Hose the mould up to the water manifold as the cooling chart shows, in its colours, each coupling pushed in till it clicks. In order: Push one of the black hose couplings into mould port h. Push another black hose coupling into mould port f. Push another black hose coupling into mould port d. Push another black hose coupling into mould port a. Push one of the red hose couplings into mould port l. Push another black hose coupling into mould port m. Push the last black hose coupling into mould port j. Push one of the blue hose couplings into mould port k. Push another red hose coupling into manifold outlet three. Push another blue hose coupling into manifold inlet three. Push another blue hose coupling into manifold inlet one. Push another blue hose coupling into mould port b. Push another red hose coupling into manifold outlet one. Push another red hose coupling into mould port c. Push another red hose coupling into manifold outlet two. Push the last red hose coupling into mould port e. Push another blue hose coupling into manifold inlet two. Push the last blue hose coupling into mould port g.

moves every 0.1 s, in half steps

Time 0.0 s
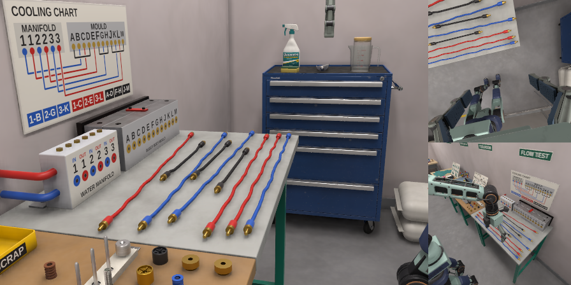C516 R583511570499600500524500597138e641423507

hold
B504500500
B515499498
B530498496
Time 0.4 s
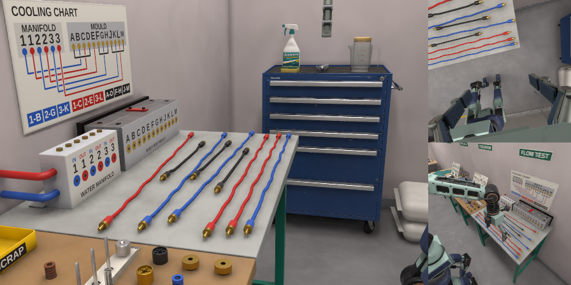C516 R580510571499600500524500597138e639423508

B543498495
B553497494
B557497494
B558497494
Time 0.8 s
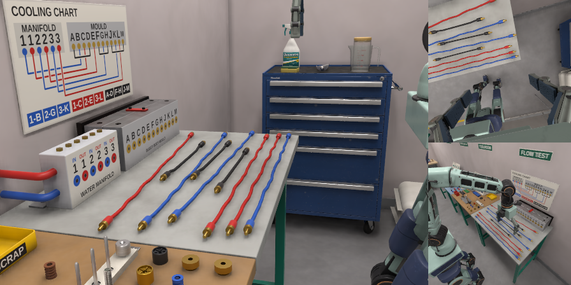C516 R558511580499600500526500597138e619423515

B554497494
B546497494
B534498496
B521499497
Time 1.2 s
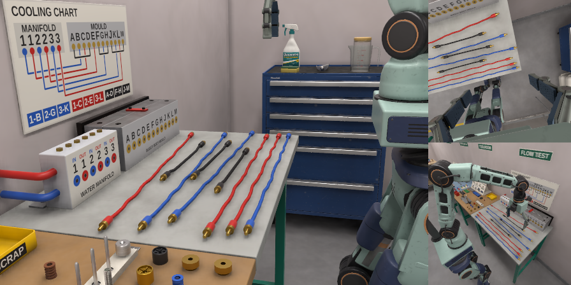C516 R541511587500600500527500596138e599423522

hold
hold
R496508499500506502460 B500500500
R482520500502514502460
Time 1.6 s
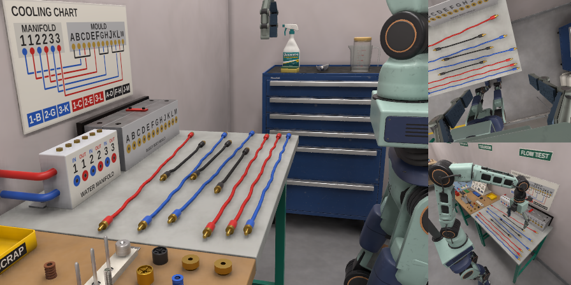C516 R540512587499600500531500595134e597423522

R467536503501522504460
R460546504503530507460
R450560504505540507460
R440570504506546509460
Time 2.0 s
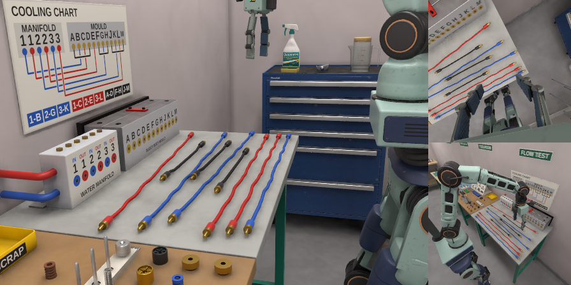C516 R530523588495600503555500584080e592425526

R436574505508550510460
R436576505510552510460
R431578506511554508465
R431578506511554508500
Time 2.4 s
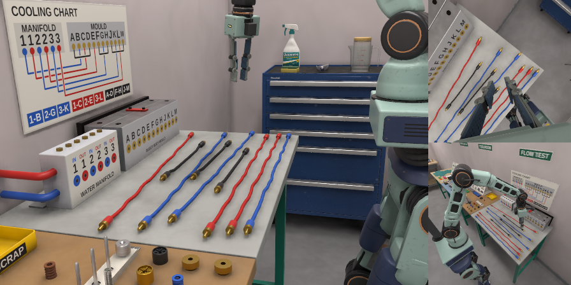C516 R515541589492599512583500555024e580430529

R433576507513552507500
R434576505513552507500
R434576505513552505500
R433576507514552503500
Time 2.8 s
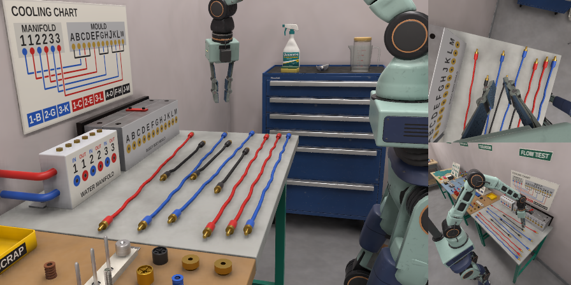C516 R503556590495597522597500523023e562440529

R433576507514552503500
R438572506514550503500
R448560506512542500500
R456550505510534500500
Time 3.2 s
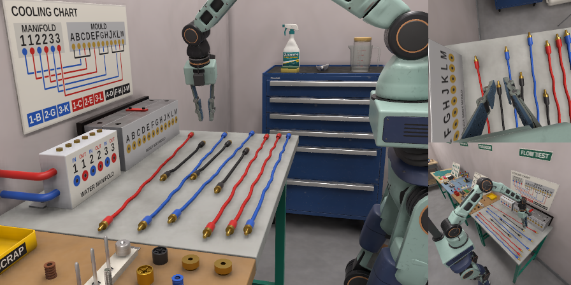C516 R488572592506595531599499483023e543457525

R467538503508524500500
R479526502506516501500
R489512502
R498502502502502500500
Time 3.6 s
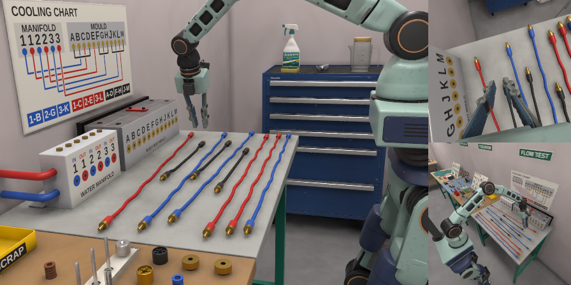C516 R484577592509594533596500472023e537467523

hold
hold
hold
R500510492
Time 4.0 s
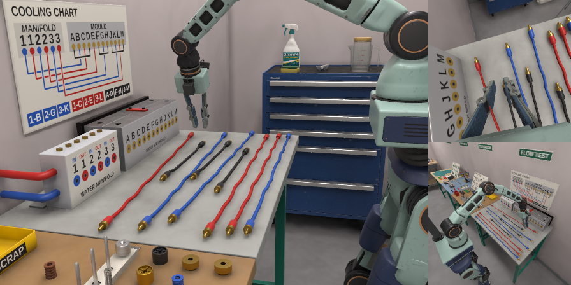C516 R484577592510594533596500472023e536467523

R499522484500502500500
R499534473
R501542467500502502500
R501544474
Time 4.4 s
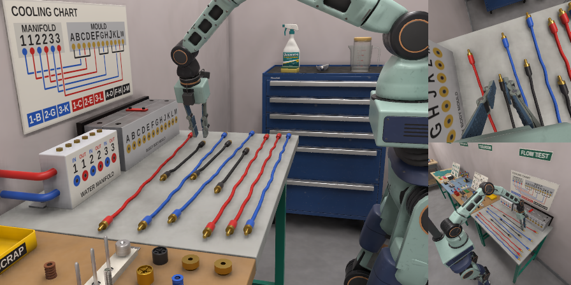C516 R484585586510594533596501471023e534469520

R499542484500502500500
R500534492
R500524498
R500512500
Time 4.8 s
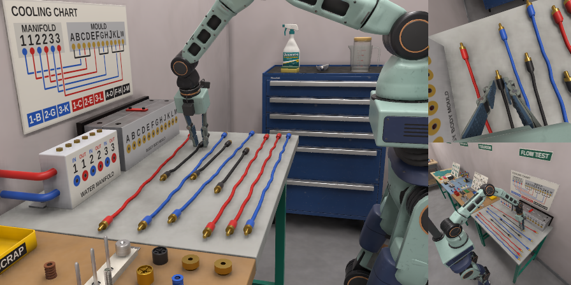C516 R484592585510594533595500470023e532473519

R500504500
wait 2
R500504500
R500508500
hold
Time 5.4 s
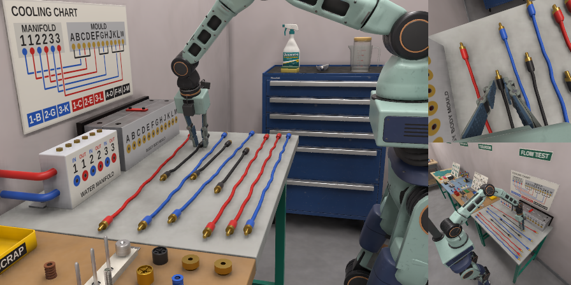C516 R484592585510594533595501470023e532474520

hold
R500504500
R500502500498500500490
R500502500500500500490
R500502500500500498478
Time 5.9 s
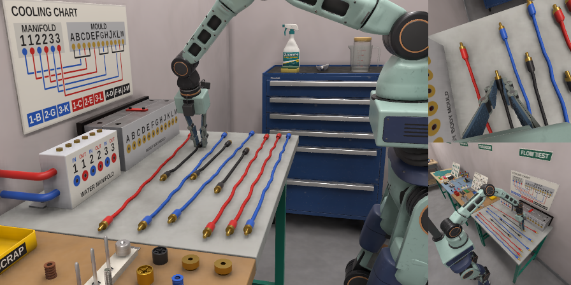C516 R484592585510594533595500470016e532473520

hold
hold
hold
R502498500
R500486500500496500500
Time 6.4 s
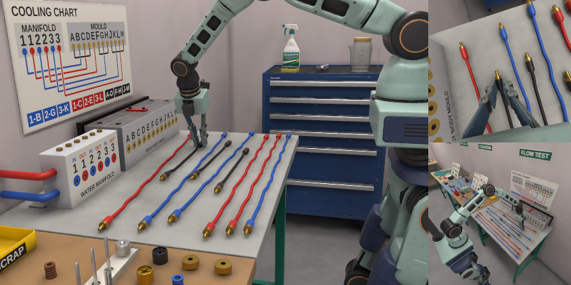C516 R484592585510594533595500470016e532474520

R500470500500492500500
R498448500500488500500
R498434500500482500500
R493428503500470500500
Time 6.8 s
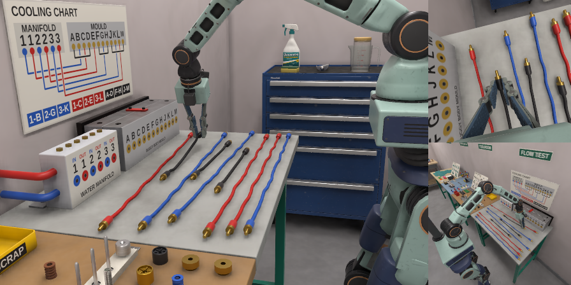C516 R484582585507594534598500480016e536465519

R489432504500458500500
R485448505500452498500
R483468505498450498500
R482482507498450500500
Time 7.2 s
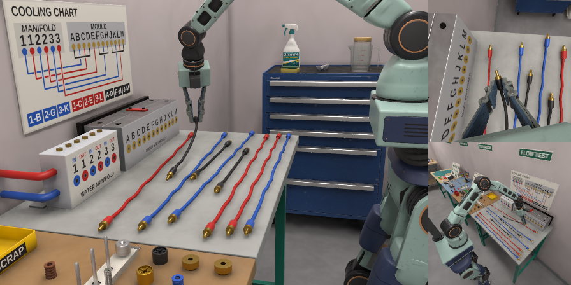C516 R481570585495594534599499515016e543455521

R482488507500448502500
R483494505500448502500
R483500503500450500500
R481502504500448500500
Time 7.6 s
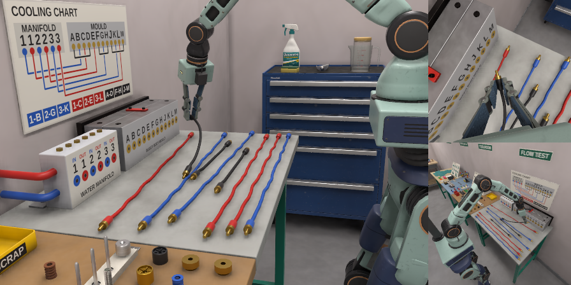C516 R477569587482594530586500551016e549451529

R481504504498448500500
R483502505498448500500
R483504505498448502500
R483506505500450502500
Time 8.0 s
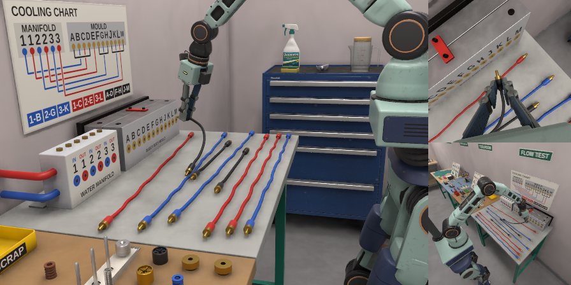C516 R473569588472594521559500581016e555452541

R480510506500452502500
R474524507498460502500
R472538509498470500500
R476540505500480500500e492544537
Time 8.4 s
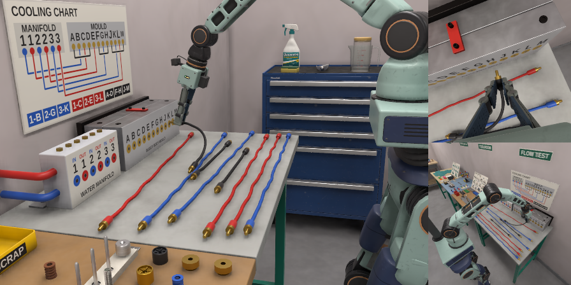C516 R467575589467594511532500595016e557460553

R481528502502488502500
R491514502
hold
R500500500
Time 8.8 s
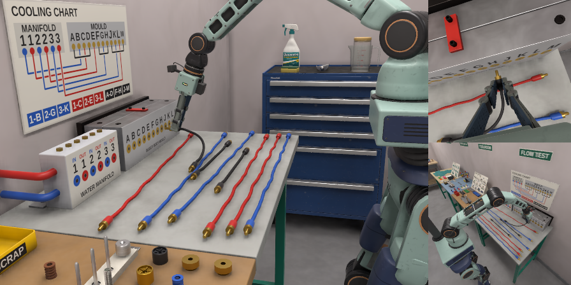C516 R465578590465593510527500596016e556464556

hold
hold
R489500502500500498500
R481502502498502498500
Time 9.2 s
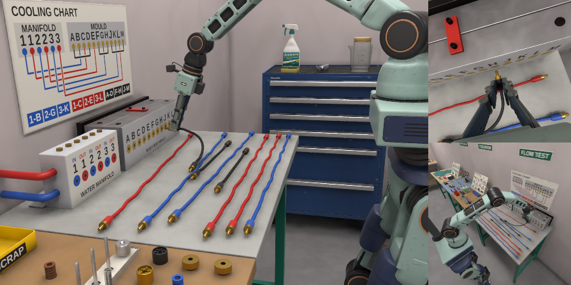C516 R463578590466594510527500596016e555465556

R481502502
R485500505
R489500504
R489500504
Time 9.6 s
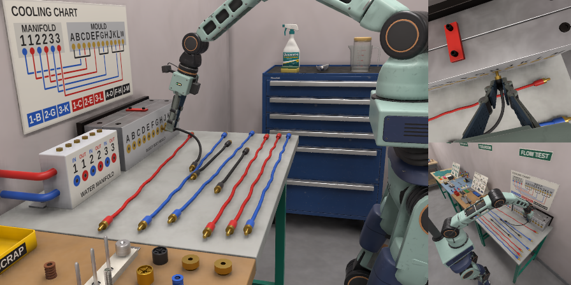C516 R460579591467594509528501596016e553468556

R491500502
R493500503502500500500
hold
hold
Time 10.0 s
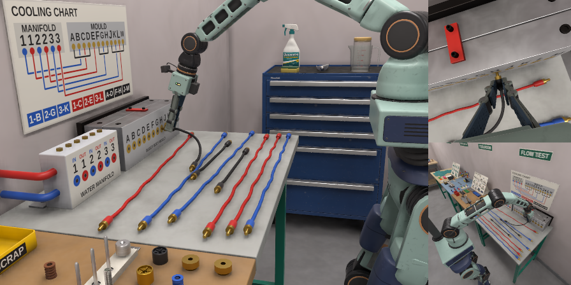C516 R460579591467594510528500596016e552468555

R485498505
R476496507502500502500
R472496509
R472494509
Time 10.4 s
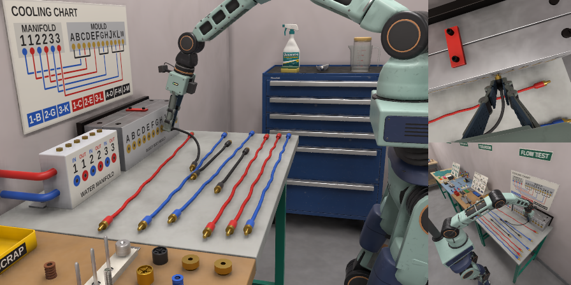C516 R458578591468594509528500596016e551471555

R472494509
R478496506
R489496504
R496498501501500504500
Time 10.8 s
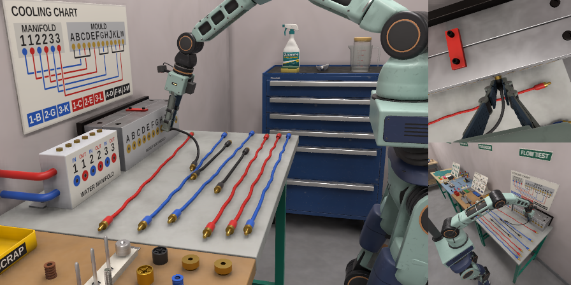C516 R457579592467594510528500596016e550471555

R500500500
R504500499
R504500499500500500500
hold
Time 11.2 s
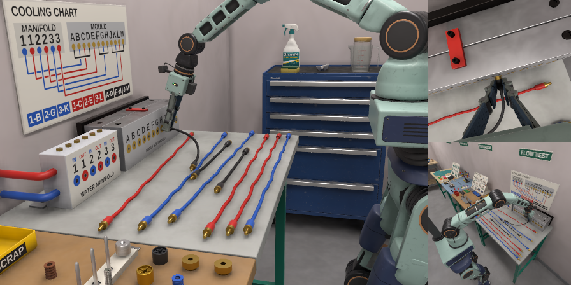C516 R457579592466594510528500596016e551470555

hold
R504500499498500498510
R504500499498500498507
R504500499500500500500
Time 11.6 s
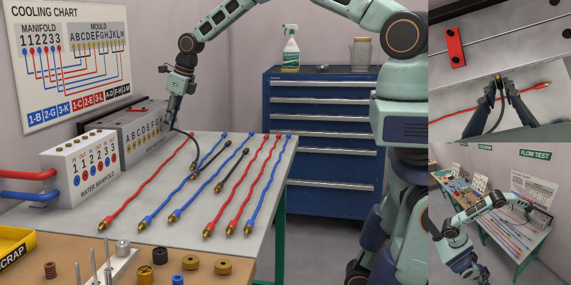C516 R458579591467594509528500596023e551470555

hold
R502492500
R504480499500496500500
R508464491500488498500
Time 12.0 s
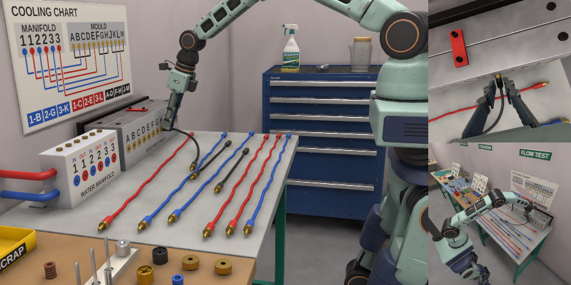C516 R458577591466594509527500596023e552468555

R512452482498480498500
R517456467498470498500
R520474451498460498500
R521490437498452498500
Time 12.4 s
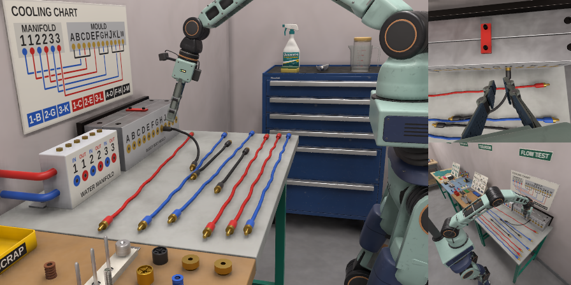C516 R463568582467594500500500600023e558462556

R520498431499448496500
R523502429499448496500
R523502429499448496500
R523500429500448498500
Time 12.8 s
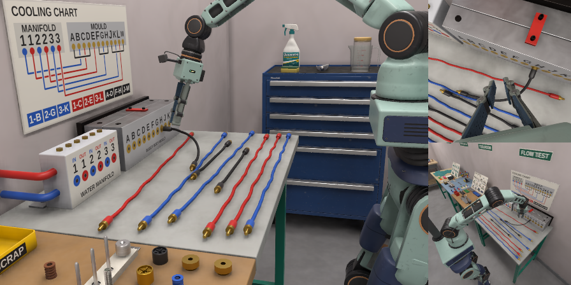C516 R467568567472595488461500592023e562460559

R523500429500448498500
R523502429501446496500
R523502429501448496500
R521502429501448496500
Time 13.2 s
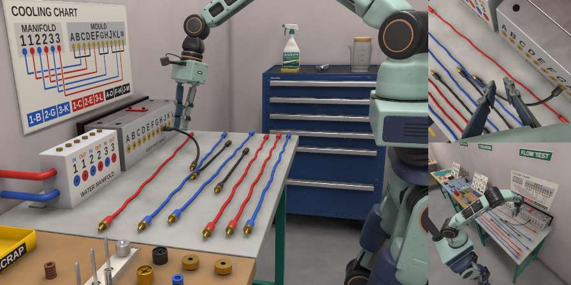C516 R473568551480596480428499569023e563460559

R523504429500448498500
R522512431500448498500e491514502
R522522433502450498500e485518501
R519528438502456498500
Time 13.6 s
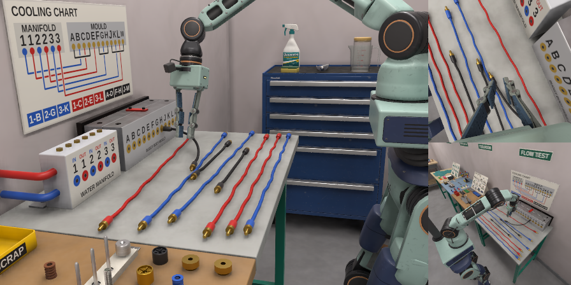C516 R477572536490597476407499536023e561462559

R517530446500462498500
R514526462500472498500
R510520473500478500500
R506512483500488500500
